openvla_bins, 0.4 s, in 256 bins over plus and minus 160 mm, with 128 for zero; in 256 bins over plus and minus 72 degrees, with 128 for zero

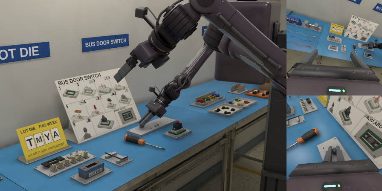R -6 131 1680, -70 70 -14, -42 -24 88, 13. L -29 -71 956, -55 48 68, 59 -36 72, 110. Base. Camera 1510, 0 -97 -26

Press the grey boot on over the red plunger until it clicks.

169 107 111 128 121 127 16 128 128 128 128 128 128 255 128 128 128
